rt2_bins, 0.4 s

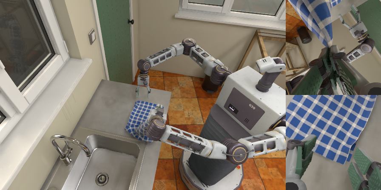R 468 -538 1009, 21 32 -92, 80 -60 -2, 70. L 559 -228 1239, -56 -67 -48, 65 -72 24, 2. Camera 974 276 2090, -35 -56 -75, -85 52 1

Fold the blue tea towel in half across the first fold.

0 129 157 133 168 101 141 95 128 128 128 128 128 128 255
